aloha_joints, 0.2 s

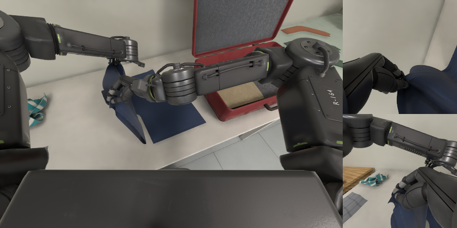R joints 90 23 -90 132 39 -41 122, 320 165 1039, -35 74 -57, 87 48 8, 0, tips 12 40 101, 19 48 105, 5 49 106, -10 38 101, -23 42 92. L joints 109 28 -130 90 47 -81 76, 633 275 931, 5 64 -77, -96 -19 -21, 0, tips 15 -34 105, 18 -47 107, 4 -45 106, -10 -39 103, -24 -40 92. Torso joints 662. Base. Head 0 60. Camera 121 1 1315, 50 0 -87, 0 -100 0
[1.894, 0.497, -2.272, 1.576, 0.818, -1.411, 1.321, 0.00, 0.015, -0.034, 0.105, 0.018, -0.047, 0.107, 0.004, -0.045, 0.106, -0.010, -0.039, 0.103, -0.024, -0.040, 0.092, 1.574, 0.402, -1.567, 2.299, 0.676, -0.717, 2.132, 0.00, 0.012, 0.040, 0.101, 0.019, 0.048, 0.105, 0.005, 0.049, 0.106, -0.010, 0.038, 0.101, -0.023, 0.042, 0.092, 0.662, 0.000, 0.000, 0.000, 0.002, 1.048]

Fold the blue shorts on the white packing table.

[1.888, 0.492, -2.272, 1.572, 0.817, -1.411, 1.324, 0.00, 0.020, -0.076, 0.077, 0.016, -0.021, 0.093, 0.004, -0.032, 0.099, -0.010, -0.039, 0.102, -0.024, -0.040, 0.092, 1.545, 0.413, -1.578, 2.306, 0.645, -0.708, 2.126, 0.00, 0.018, 0.067, 0.082, 0.017, 0.025, 0.093, 0.004, 0.034, 0.099, -0.009, 0.036, 0.099, -0.023, 0.042, 0.092, 0.662, 0.000, 0.000, 0.000, 0.000, 1.048]
